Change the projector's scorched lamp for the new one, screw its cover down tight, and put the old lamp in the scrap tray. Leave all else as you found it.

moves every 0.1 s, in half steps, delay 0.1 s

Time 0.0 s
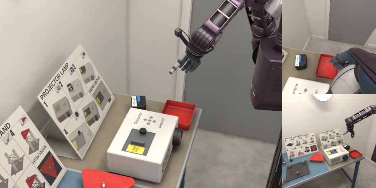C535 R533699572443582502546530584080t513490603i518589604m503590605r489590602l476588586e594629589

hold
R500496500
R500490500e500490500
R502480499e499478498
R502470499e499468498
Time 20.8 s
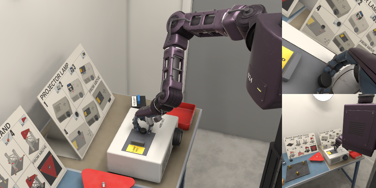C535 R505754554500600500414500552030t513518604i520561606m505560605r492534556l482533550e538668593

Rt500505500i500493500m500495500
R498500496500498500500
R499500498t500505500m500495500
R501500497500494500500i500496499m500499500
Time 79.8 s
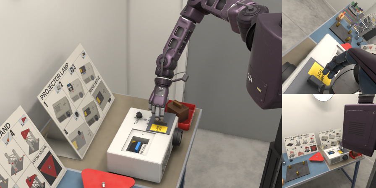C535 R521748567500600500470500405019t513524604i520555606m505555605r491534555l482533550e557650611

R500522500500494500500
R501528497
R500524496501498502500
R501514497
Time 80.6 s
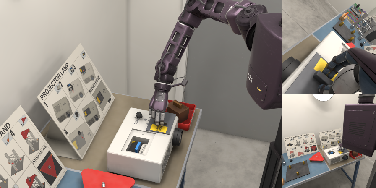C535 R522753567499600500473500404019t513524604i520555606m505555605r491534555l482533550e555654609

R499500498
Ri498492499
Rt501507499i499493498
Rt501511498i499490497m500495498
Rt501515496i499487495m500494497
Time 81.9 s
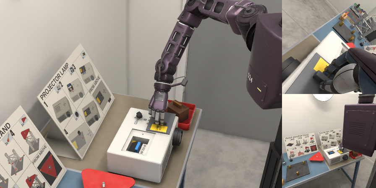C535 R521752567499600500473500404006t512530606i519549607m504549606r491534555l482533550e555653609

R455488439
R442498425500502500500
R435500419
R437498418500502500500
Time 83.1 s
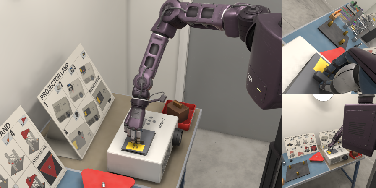C535 R500752539500600500471500404006t512530606i519549607m504549606r491534555l482533550e531655592

R501500497501504497500
R502502499502506495500
R502504499
R501504497
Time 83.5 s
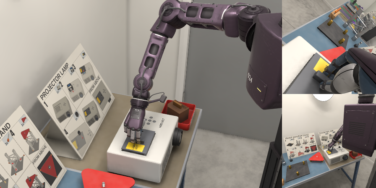C535 R500752539501600501469501405006t512530606i519549607m504549606r491534555l482533550e530655591

R503504497
R504504498
R502504499
R502506499
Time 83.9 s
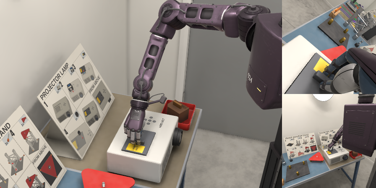C535 R500753539502600501469501405006t512530606i519549607m504549606r491534555l482533550e530656591

R501506497
R501506497
R501504497
hold
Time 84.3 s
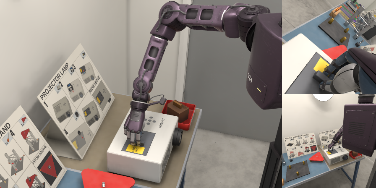C535 R500755539502600501469501405006t512530606i519549607m504549605r491534555l482533550e530658591

Rt498506498m500497500
Rt499508496m499496499
R502502499t499508496i499490496
R502500499t500505499i500498499m500499499
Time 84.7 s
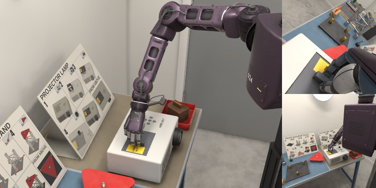C535 R500755539502600501469501405008t512528606i519547606m503549606r491534555l482533550e530658590

Rt501501501i500503501m501502500
Rt501499500i500505500m500504500
R502494499t501497500i500506500m500506500
R501476497t501485498i499516498m500517499
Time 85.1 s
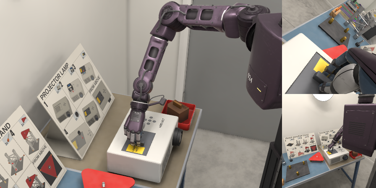C535 R500755539502600501469501405011t512527606i519550607m503551606r491534555l482533550e530658591

R502458499t500487499i500513499m502513500
R502454510497492503500t500491499i501508499m502507500
R502460525496480506500t500498500
R499476550492464512500
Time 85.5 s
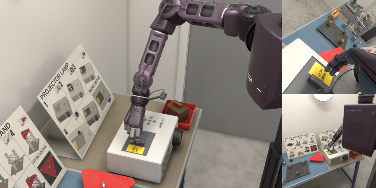C535 R500748540501600500471500404037t512514605i519564605m504565605r491534555l482533550e531652593

R498488572489450520500
R498496588491442525500
R498496592493438529500
R497496586495440528500
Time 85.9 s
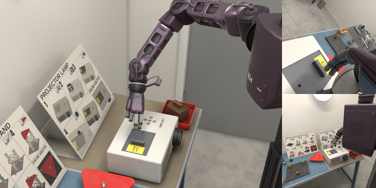C535 R499745554489599492505492400037t513515605i520564605m505564605r491534555l482533550e541655601

R498498577496446526500
R498498557498458520500
R498498538500472515500
R501500517501486508500
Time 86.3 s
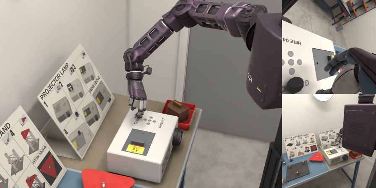C535 R497744571476595481544493410037t513515605i520564605m505564605r491534555l482533550e543658602

hold
hold
R504502500500512511500
R510506502499524522500
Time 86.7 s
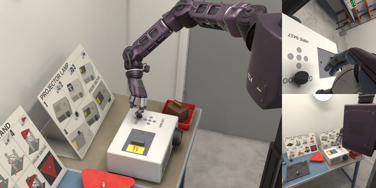C535 R497744573472594480549495413037t513515605i520564605m505564605r491534555l482533550e545658602

R519512505492538538500
R525514507488546549500
R524514511486546549500
R522516510484542546500
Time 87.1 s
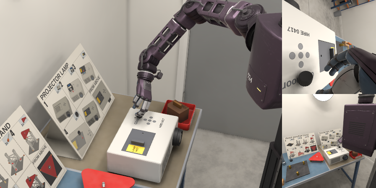C535 R499746574446583484527499404037t513515605i520564605m505564605r491534555l482533550e555657608

R515518511485534541500
R512520508485528537500
R508524508488520529500
R503530503494510518500
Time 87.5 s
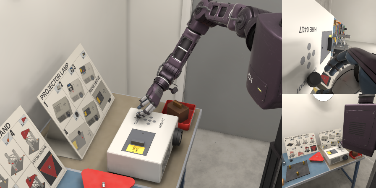C535 R502749577422562493502491400037t513515605i520564605m505564605r492534555l482533550e564663610

R502526499
hold
hold
hold
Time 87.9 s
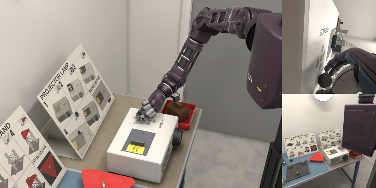C535 R502754578417555495499489401037t513515605i520564605m505564605r492534555l482533550e564669608

Rt500506500i500490500m500495500
hold
Rt500507500i500495500m500495500
Rt500506500i500497500m500495500
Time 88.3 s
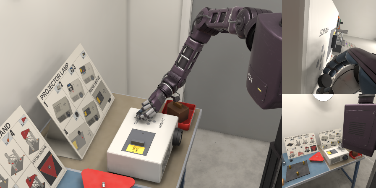C535 R503754578417556495499489401025t513519605i520555605m505560605r491534555l482533550e564669608

Rm500495500
Rt501514496i499492498m500494498r500500499
Rt503525490i498487495m500490495r500500497l501500498
Rt502522491i498488496m500491495
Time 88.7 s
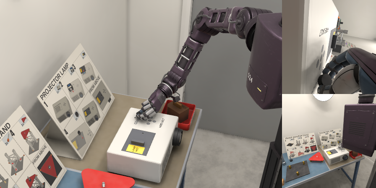C535 R503754578417556495499489401019t513524605i520555605m505556605r492534555l482533550e564669608

R499492498t501518494i499490497m500493497
R500474496504500498500t501516494r500500498l501500498
R501466493513492495500t501517494r500500498
R501476487528480488500r500500498l500500498
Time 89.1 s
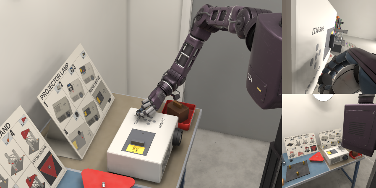C535 R502750577418557496499491400018t513524604i520555605m505556605r492534552l483533547e565667609

R499488483537470484500
R499494483537468484500t502518494i498489497m500492497r500500498l500500498
R500496485537468484500t503520493i498488496m500491496r500500498
R500498485534470483500r500501498l500501498
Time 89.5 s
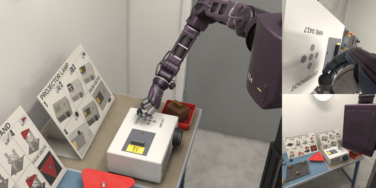C535 R503748574426567495523518405018t513524604i520555605m505556605r492534550l482533545e562657611

R500496485533470486500t502519493r500501498
R500496485533468486500m500492497
R497496484531466485500e447472483
R498498486531466485500e438472476
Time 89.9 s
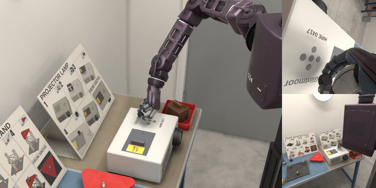C535 R503748571433574495544535417018t513524604i521554605m505556604r492534548l482534543e556653610

R498498486532462482500e436468473
R500496478540446477500e430478462
R500494474550428470500e431496455
R499496472552418469500e435516449
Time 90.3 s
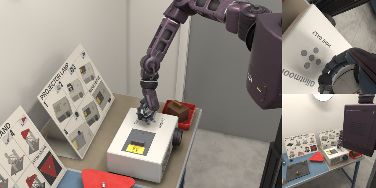C535 R503748568446584495574544449018t513524604i521554605m506556605r492534548l482534543e543647603

R498496470548414469500e440530445
R499496468541412468500e441538436
R501498467535408466500
R501498467526406465500e434514415
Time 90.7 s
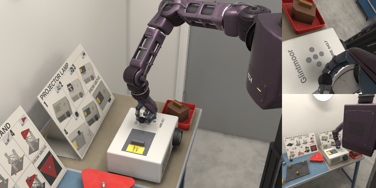C535 R503747562469595498593531519018t513524604i521554605m506556605r492534548l482534543e529652591

R499498468523406467500e444508419
R500498470515414470500t503520493r500501499l500501500e457504429
R503500475509428475500e465494437
R502504484505450481500e476496454
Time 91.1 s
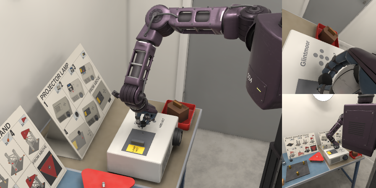C535 R504748555495600499560503580018t513524604i521554605m506556604r492535547l482535543e516654571

R502510490502472488500e488506472
R502508495500488496500e494504485
Re498502496
R503500497t503519493r499501500
